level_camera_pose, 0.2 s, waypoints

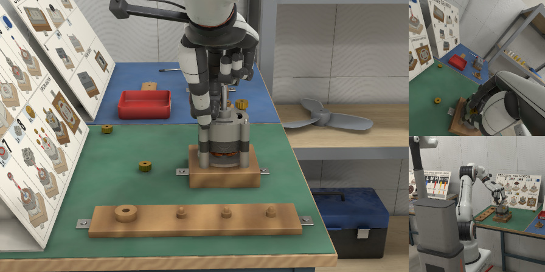R 1 325 866, 1 99 12, 12 -12 99, 9, tips 18 48 176, 35 77 177, 9 80 178, -14 61 79, -31 59 72. Camera 450, 0 39 92, 100 0 0
R500581467501599512512488599009t500500500i500500500m500500500r500500500l500500500

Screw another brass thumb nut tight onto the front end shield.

R500581467501599512512488598000t508521493i496490496m500489495l501500501
